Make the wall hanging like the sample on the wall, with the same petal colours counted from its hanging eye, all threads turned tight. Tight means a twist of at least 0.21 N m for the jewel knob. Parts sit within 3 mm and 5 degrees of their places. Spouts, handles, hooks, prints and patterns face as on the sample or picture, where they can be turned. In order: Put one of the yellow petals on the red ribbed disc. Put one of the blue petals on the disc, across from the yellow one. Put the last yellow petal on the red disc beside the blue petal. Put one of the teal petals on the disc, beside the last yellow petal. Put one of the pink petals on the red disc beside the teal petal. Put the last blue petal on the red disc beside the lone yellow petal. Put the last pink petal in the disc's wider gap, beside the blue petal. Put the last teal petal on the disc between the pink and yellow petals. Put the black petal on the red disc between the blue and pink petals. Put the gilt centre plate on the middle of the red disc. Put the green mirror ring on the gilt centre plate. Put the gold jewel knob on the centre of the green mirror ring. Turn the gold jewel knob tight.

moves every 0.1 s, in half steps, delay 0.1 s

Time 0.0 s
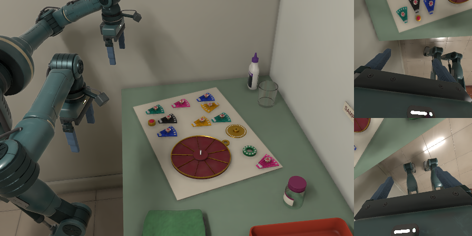C539 R429665441500600501484501401110e418620369 L441664550500600500483500401110e378641576

hold
B504500498
B515502491
B530503483
B544504476
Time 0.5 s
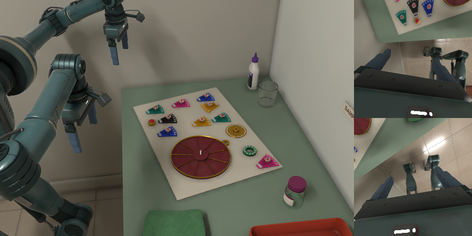C539 R433664440500600500482501402110e420620368 L447663548501600500482500402110e382641576

B553504471
B557504468
B557504468
B553504470
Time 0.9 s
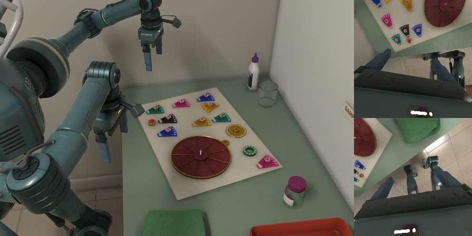C539 R456665429500600500473501404110e434620359 L479664535500600500473500404110e414641569

B544504475
B532503482
B518502490
hold
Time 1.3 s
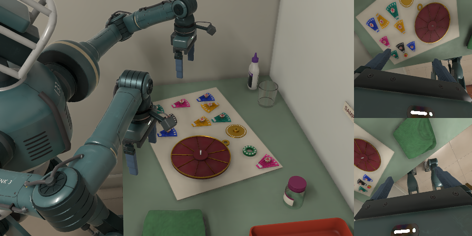C539 R472665419500600501467501406110e447620350 L503664524500600501466500406110e444640561

hold
hold
hold
hold
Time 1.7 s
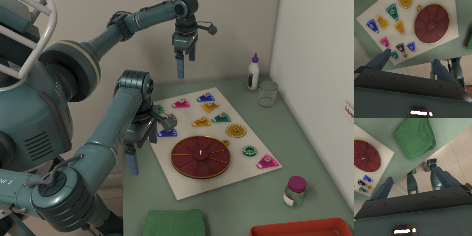C539 R472665419500600501467501406110e448620350 L503664524500600500466500406110e445640561

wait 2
R500506500 L500506500
R500516500e500516500 L500516500e500516500
R500530500e500532500 L500530500e502532500
R500540500e500540500 L500540500e500540500
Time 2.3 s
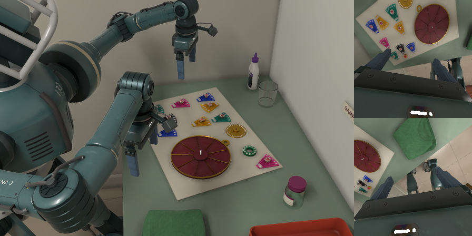C539 R472666419500600500467501406110e448621350 L503666524500600500466500406110e445642561

R500548500e500544498 L500548500e498542502
R500550500e500546500 L500548500e498544500
R500546500e500544500 L500546500e500544500
R500540500e500542500 L500540500e500542500
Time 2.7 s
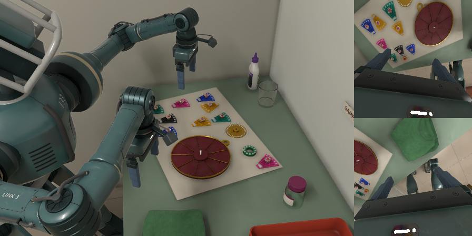C539 R472677419500600501467500406110e448631349 L503676524500600500466500406110e445651561

R500544500e500544500 L500544500e500544500
R500544500e500544500 L500544500e500544500
R500542500e500542500 L500542500e500542500
R500538500e500540500 L500538500e500540500
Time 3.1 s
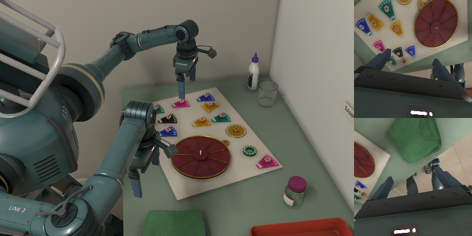C539 R472686419500600500467500406110e448641349 L503686524500600500466500406110e445661561

R500542500e500540500 L500540500e500542500
R500540500e500540500 L500540500e500540500
R500538500e500538500 L500538500e500538500
R500536500e500538500 L500536500e500536500
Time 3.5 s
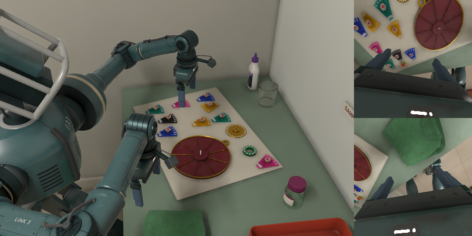C539 R472695419500600500467500406110e448650349 L503694524500600500466500406110e445670561

R500536500e500538500 L500538500e500538500
R500532500e500536500 L500534500e502536500
R500522500e498528502 L500522500e504530498
hold
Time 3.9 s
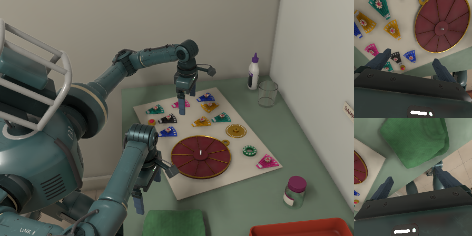C539 R472703419500600501467501406110e448658349 L503702524500600500466500406110e445678561

hold
hold
hold
hold
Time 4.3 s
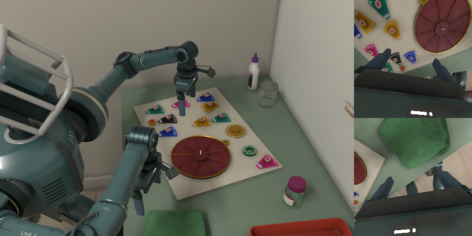C539 R472704419500600501467501406110e448659350 L503703524500600500466501406110e446680561

L506502510
L513502523500500500460
L530506547500500500460
L545514568500500500460
